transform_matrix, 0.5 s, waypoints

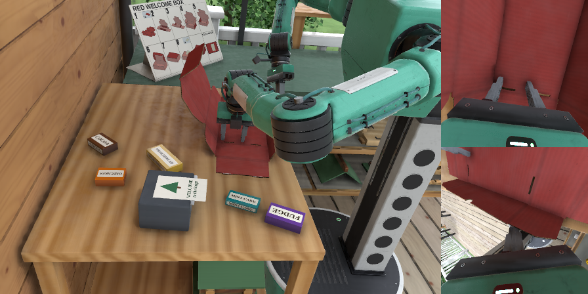R 307 -161 45, -7 55 -83, 34 -77 -54, 0. L 481 60 17, -1 -26 -97, -100 3 0, 50. Base. Camera 571 1011 605, -5 -83 -55, -100 0 8
right matrix: 0.937 0.343 -0.070 0.307 0.323 -0.771 0.549 -0.161 0.134 -0.536 -0.833 0.045; gripper: 0.000
left matrix: -0.034 -0.999 -0.007 0.481 -0.966 0.034 -0.256 0.060 0.256 -0.002 -0.967 0.017; gripper: 0.050
base: 0.000 0.000 0.000

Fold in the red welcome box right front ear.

right matrix: 0.999 -0.023 0.047 0.302 -0.048 -0.752 0.658 -0.213 0.021 -0.659 -0.752 0.030
left matrix: -0.051 -0.999 -0.004 0.481 -0.966 0.050 -0.252 0.061 0.252 -0.009 -0.968 0.004
